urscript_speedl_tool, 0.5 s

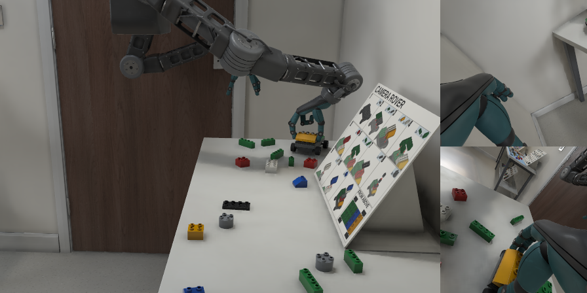R 280 389 1424, -2 100 0, -90 -2 44, 61, tips 15 7 124, 23 82 126, 6 82 125, -10 41 61. L 96 329 1856, 1 100 0, -100 1 -6, 96, tips 15 12 123, 21 -106 124, 4 -106 125, -13 -107 122. Base. Camera 449, 0 29 96, 100 -1 0

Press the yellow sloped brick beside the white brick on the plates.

speedl(in_tool([-0.003, -0.001, 0.012, 0.00, 0.00, 0.00]), a=5) # right
rq_move(133) # right
set_thumb([0.000, 0.000, 0.000]) # right
set_index([0.000, 0.000, 0.000]) # right
set_middle([0.000, 0.000, 0.000]) # right
set_ring([0.000, 0.000, 0.000]) # right
speedl(in_tool([0.000, 0.000, 0.000, 0.00, 0.00, 0.00]), a=5) # left
rq_move(0) # left
set_thumb([0.000, 0.000, 0.000]) # left
set_index([0.000, 0.000, 0.000]) # left
set_middle([0.000, 0.000, 0.000]) # left
set_ring([0.000, 0.000, 0.000]) # left
set_base([0.000, 0.000, 0.000])
